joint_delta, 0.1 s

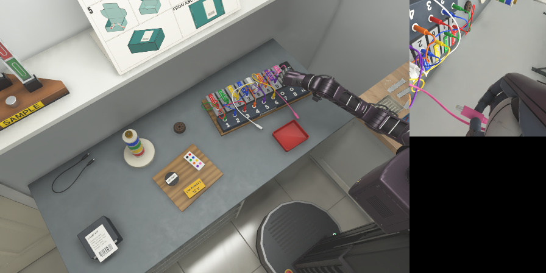R joints 31 28 -30 107 13 -51 -49, 621 -132 241, 85 -37 -38, 40 91 0, 2, tips 14 29 90, 15 47 91, 5 38 52, -9 37 47, -18 35 43. Torso joints 846. Base. Camera 174 565 1261, 35 -23 -91, -58 -82 -2

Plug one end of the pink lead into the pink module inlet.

R509513502483522516492499t501512494i502488492m500500500r500500499l500500500 B500500500
